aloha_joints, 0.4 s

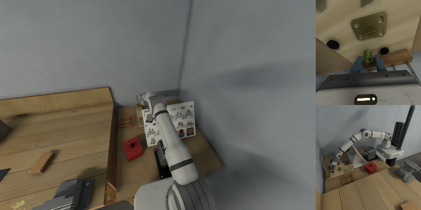R joints -6 70 54 -20 32 -142, 874 51 43, 45 -13 -88, 29 96 0, 38. Torso joints 523. Base. Camera 7 132 785, 75 -16 -64, -21 -98 0
[-0.112, 1.221, 0.939, -0.351, 0.554, -2.479, 0.35, 0.523, 0.000, 0.000, 0.000]

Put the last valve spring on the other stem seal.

[-0.112, 1.220, 0.940, -0.351, 0.553, -2.480, 0.00, 0.523, 0.000, 0.000, 0.000]
